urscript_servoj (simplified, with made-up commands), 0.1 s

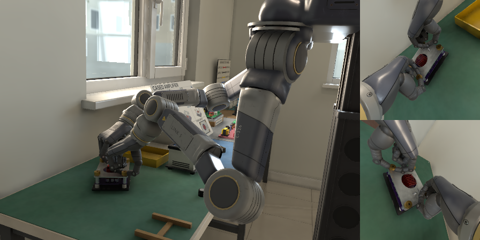R joints 2 59 -71 55 75 -47 -30, 554 128 37, 3 11 -99, 35 93 11, 0, tips 16 42 103, 20 51 105, 7 45 63, -10 43 56, -22 42 51. L joints 71 29 -90 112 11 -78 32, 457 197 41, 0 0 -100, -100 -5 0, 4, tips 18 -34 106, 19 -60 108, 7 -45 64, -10 -43 57, -22 -41 52. Torso joints 538. Base. Camera 6 882 386, 38 -90 -21, -92 -40 5
right: servoj([0.0413, 1.0359, -1.2342, 0.9547, 1.3076, -0.8213, -0.5185])
right: rq_move(255)
right: set_thumb([0.016, 0.042, 0.103])
right: set_index([0.020, 0.051, 0.105])
right: set_middle([0.007, 0.045, 0.063])
right: set_ring([-0.010, 0.043, 0.056])
right: set_little([-0.022, 0.042, 0.051])
left: servoj([1.2345, 0.5076, -1.5647, 1.9542, 0.2007, -1.3605, 0.5566])
left: rq_move(245)
left: set_thumb([0.018, -0.034, 0.106])
left: set_index([0.019, -0.060, 0.108])
left: set_middle([0.007, -0.045, 0.064])
left: set_ring([-0.010, -0.043, 0.057])
left: set_little([-0.022, -0.041, 0.052])
set_torso([0.538])
set_base([0.000, 0.000, 0.0000])

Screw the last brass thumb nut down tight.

right: servoj([0.0327, 1.0236, -1.2422, 0.9265, 1.3034, -0.8165, -0.5348])
right: set_thumb([0.018, 0.046, 0.103])
right: set_index([0.020, 0.045, 0.104])
right: set_little([-0.021, 0.042, 0.052])
left: servoj([1.2284, 0.5106, -1.5575, 1.9512, 0.2058, -1.3610, 0.5561])
left: rq_move(232)
left: set_thumb([0.018, -0.031, 0.105])
left: set_index([0.018, -0.064, 0.108])
left: set_middle([0.007, -0.045, 0.066])
left: set_ring([-0.010, -0.042, 0.059])
left: set_little([-0.022, -0.041, 0.054])
set_base([0.000, 0.000, 0.0001])
